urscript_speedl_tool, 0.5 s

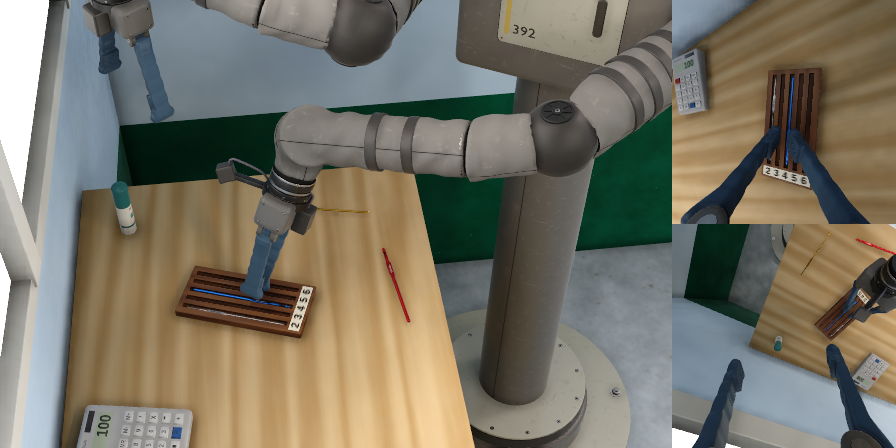R -302 961 1179, 0 100 0, 63 0 -78, 124. L -142 1200 1017, -33 90 -28, 31 38 87, 11. Camera 1244, -2 73 69, 100 2 0

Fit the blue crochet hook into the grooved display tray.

speedl(in_tool([0.000, 0.000, 0.000, 0.00, 0.00, 0.00]), a=5) # right
rq_move(0) # right
speedl(in_tool([-0.064, -0.036, -0.130, -0.51, 0.00, 0.01]), a=5) # left
rq_move(152) # left
